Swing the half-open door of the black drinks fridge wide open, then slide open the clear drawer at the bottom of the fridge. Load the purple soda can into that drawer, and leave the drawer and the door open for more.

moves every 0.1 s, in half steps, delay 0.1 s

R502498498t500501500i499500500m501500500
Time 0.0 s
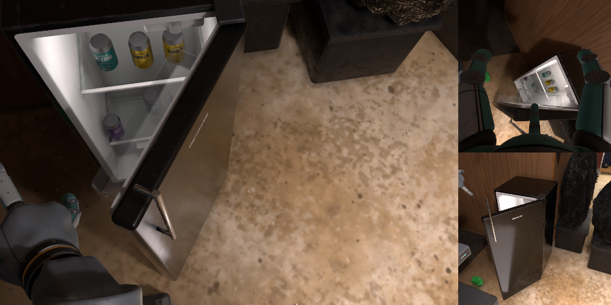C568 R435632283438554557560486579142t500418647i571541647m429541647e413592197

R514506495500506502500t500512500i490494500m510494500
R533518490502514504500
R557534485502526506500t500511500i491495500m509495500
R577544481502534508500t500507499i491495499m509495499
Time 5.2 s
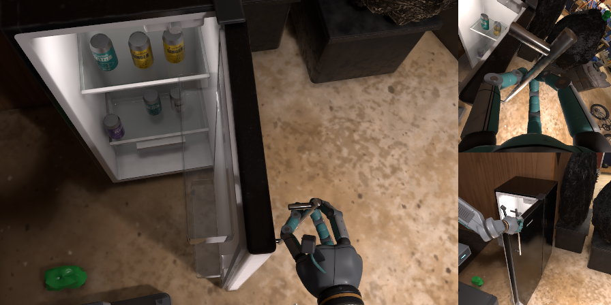C568 R548669292494543590600501506005t500481646i506502646m494502646e481611219

R623498547502506498500t500520490i478489483m522489483
R617498549502506498500t500515492i480491485m520491485
R607496548502506498500t500514493i479492485m521491485
R591496546500506500500
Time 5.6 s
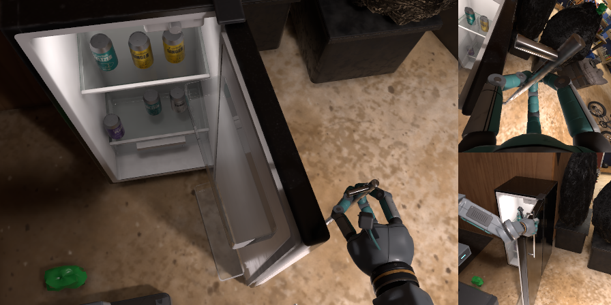C568 R565669300496543590600500504000t500487644i505498644m495499644e495625224

R578496543
R560496534m521491485
R545496525i478492485
R525496514
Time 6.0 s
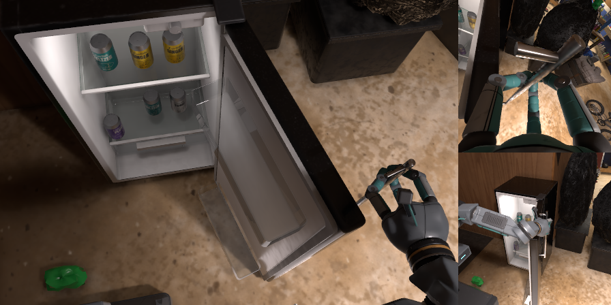C568 R577669308497543590600501503000t500488644i505498644m495499644e504639229

hold
hold
Rm522491484
hold
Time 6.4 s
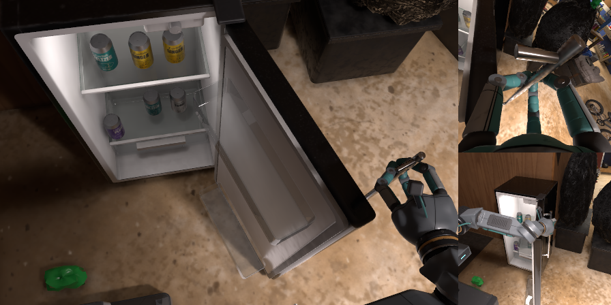C568 R580669309498543590600500502000t500488644i505498644m495499644e505642230

hold
Rt500509495i484494489m516494489
R500498492t500493500i503506499m497505499
Rt500479502i519515502m481515502
R499498490t500474502i525518502m475518502
R497494478t500477502i527518503m473517503
R497490458t500488501
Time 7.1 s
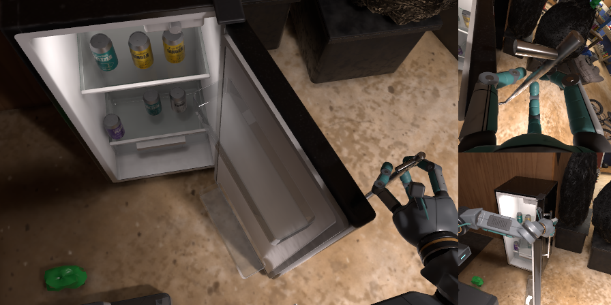C568 R580669308498543590600500502040t500466646i522512646m478512646e505641229

R496486432t500496500i509506500
R491482409
R472480404
R439480414500500502500
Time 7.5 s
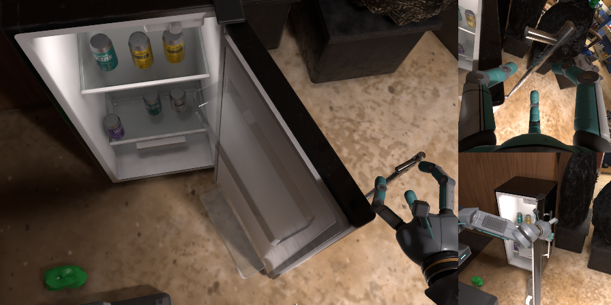C568 R580667298498543590600500502065t500459646i535520647m465520647e503635222

R405480440500500504500
R378482469500500504500
R364484494500500506500
R359488510500500506500
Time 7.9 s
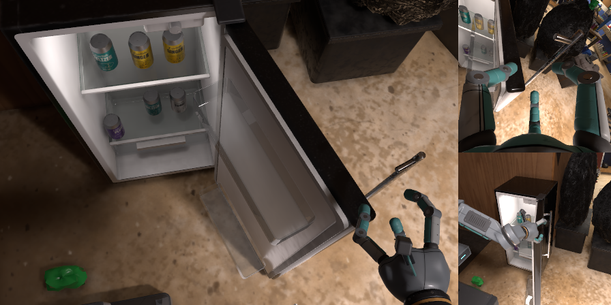C568 R562664288498542591600502501065t500459646i535520646m465520647e489617217

R359492520500500508500
R360496526500500508500
R362498534499498510500
R363500542499498510500
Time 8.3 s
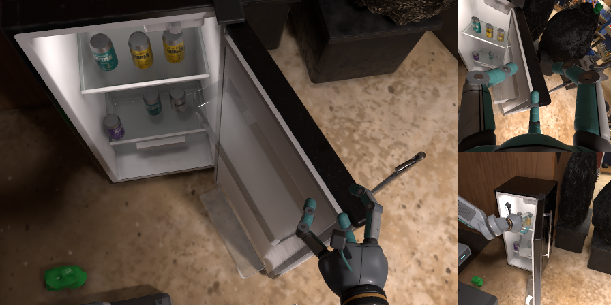C568 R540663292497541591600506500065t500459646i535520646m465520647e472605217

R367502548499498510500
R367504550499500510500
R369506550499500510500
R369508550501500510500
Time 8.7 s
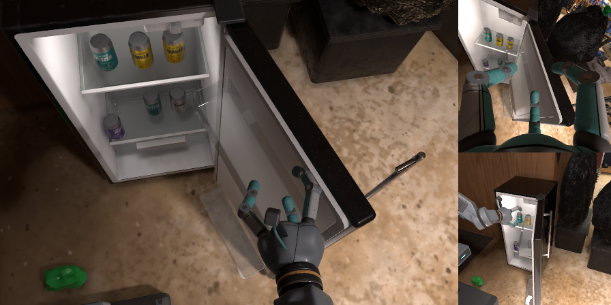C568 R518664300495541591599512500065t500459646i535520646m465520647e457599218

R371514552501498510500
R375522555501498512500
R378532557499498514500
R382540559499500514500
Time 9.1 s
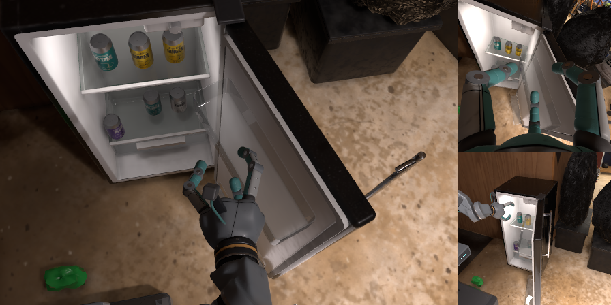C568 R497667309492540591598518501065t500459646i535520646m465520647e447596219

R386550561501500514500
R392560564501500516500
R400570564501500518500
R406578565501500518500
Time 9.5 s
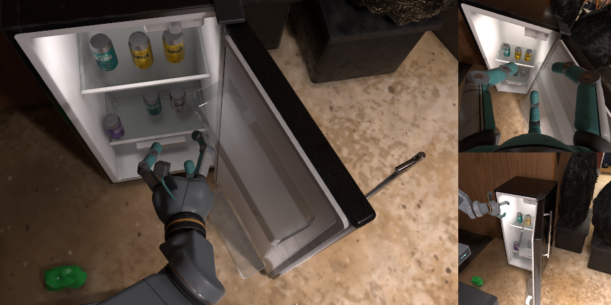C568 R481675319489539591597525501065t500459646i535520646m465520647e445596225

R414584565501500518500
R420592563501500516500
R428598562501500516500
R434606562501502516500
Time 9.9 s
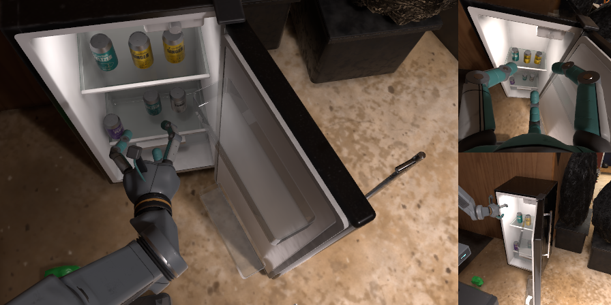C568 R465691331485538591593536501065t500459646i535520646m465520647e449601239

R444612559501502516500
R455618557503504516500
R465620554503504514500
R473624552503504514500
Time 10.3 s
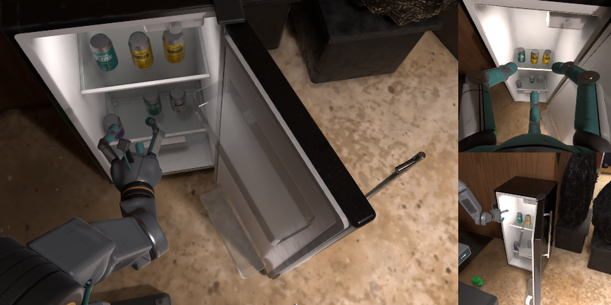C568 R457710341483535592590544499065t500459646i535520646m465520647e454614259

R479626549503504512500
R483624547503504512500
R486616541503504512500
R488602537503504510500
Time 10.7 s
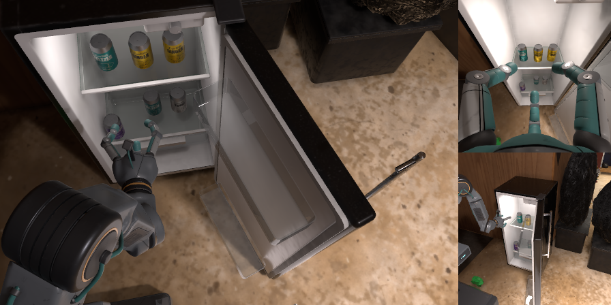C568 R454730349483533593586550498065t500459646i535520646m465520647e458632277

R490586529504502508500
R493568524502502506500
R495546516
R498524508
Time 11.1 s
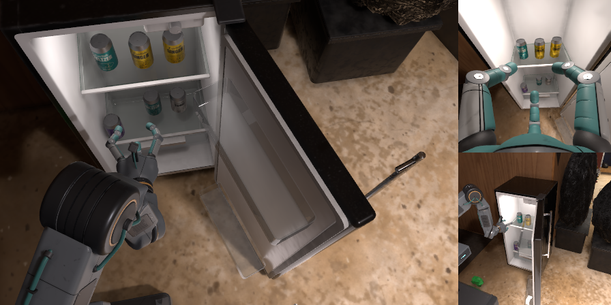C568 R452742353482531593584554498065t500459646i535520646m465520647e459645285

hold
hold
hold
hold
R500502498
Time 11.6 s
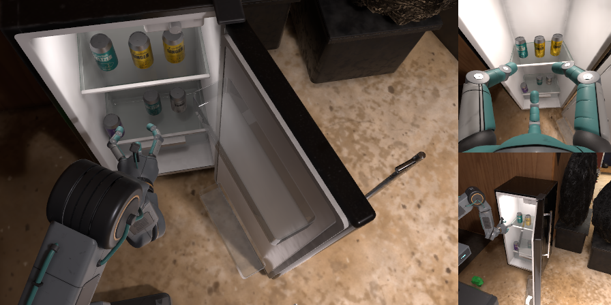C568 R452744354483531593584554498065t500459646i535520646m465520647e459646286

R500508498e500512502
R500516498e500520500
R500526498e500530500
R500532498e498536500
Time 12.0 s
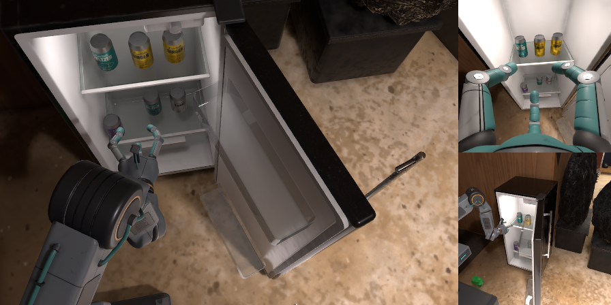C568 R452747354483531593584554498065t500459646i535520646m465520647e459649286

R500540498e500544500
R500548498e500552502
R500558498e502560504
R500560498e502562504
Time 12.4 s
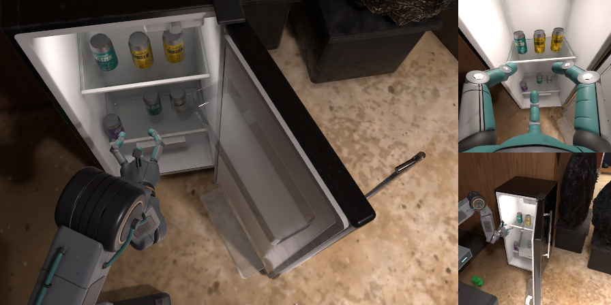C568 R452756354483531593584554498065t500459646i535520646m465520647e459657286

R500558498e500562504
R500552498e500556502
R500550498e500554502
R500546500e500550500
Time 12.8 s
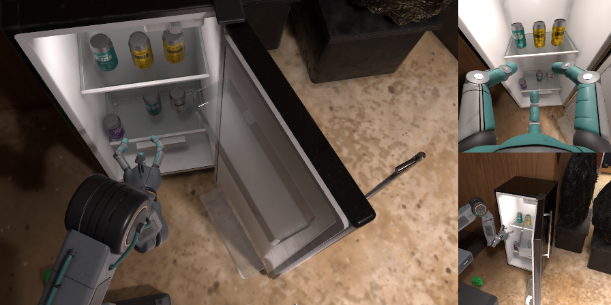C568 R452765354483531593584554498065t500459646i535520646m465520647e459666286

R500548500e500552500
R500546498e498550500
R500546498e498550500
R500548498e500552500
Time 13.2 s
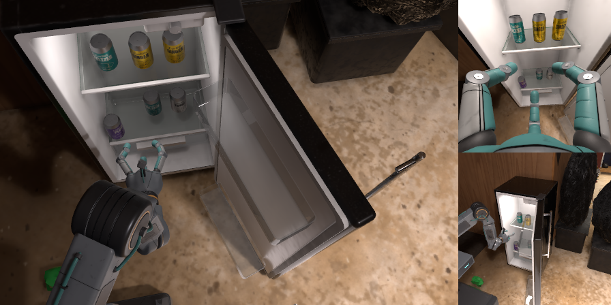C568 R452772354483531593584554498065t500459646i535520646m465520647e459674286

R500550498e500554500
R500550498e500554500
R500548498e500552500
R500548498e500552500
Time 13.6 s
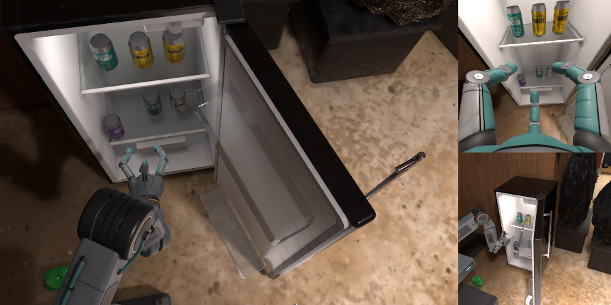C568 R452781354483531593584554498065t500459646i535520646m465520647e459683286

R500550498e500554500
R500550500e498554500
R500554500e500558502
R500550500e500554500
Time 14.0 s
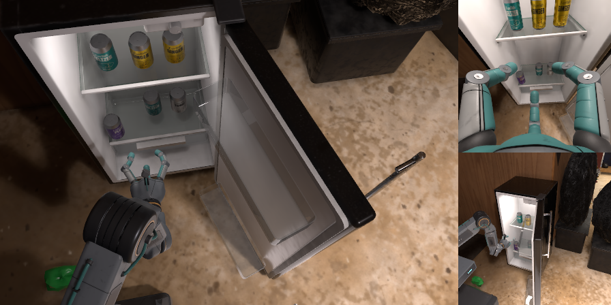C568 R452789354483531593584554498065t500459646i535520646m465520647e459691286

R500550498e500554500
R500548498e500552500
R500550498e500554500
R500550498e500554500
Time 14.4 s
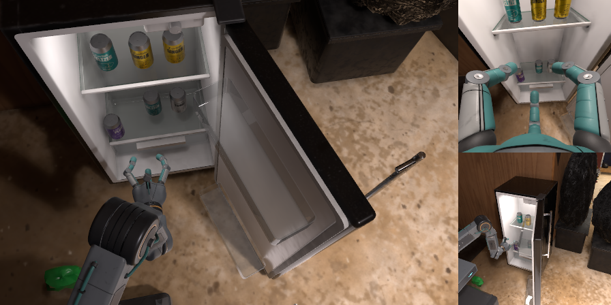C568 R452797354483531593584554498065t500459646i535520646m465520647e459700286

R500550498e500554500
R500550498e500554500
R500550498e500554500
R500552500e500556502
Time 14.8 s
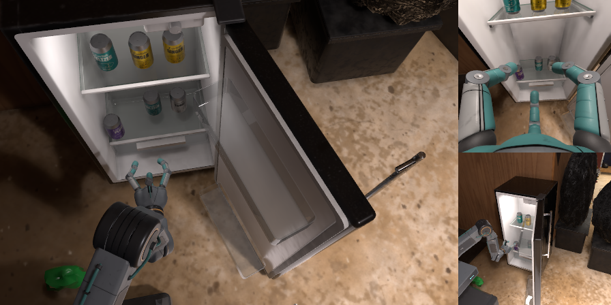C568 R452807354483531593584554498065t500459646i535520646m465520647e459708286

R500548500e498552500
R500550500e498554500
R500552498e498556500
R500554498e500556500
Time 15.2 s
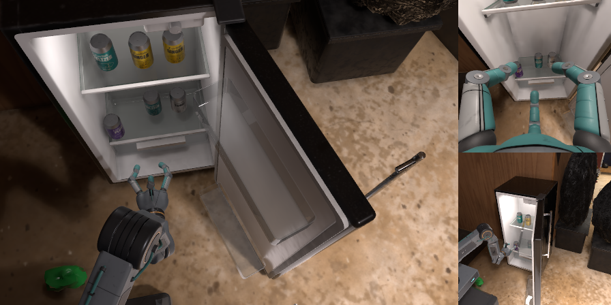C568 R452815354483531593584554498065t500459646i535520646m465520647e459717286

R500552498e500556500
R500554498e500558502
R500552498e500556502
R500550498e500554502
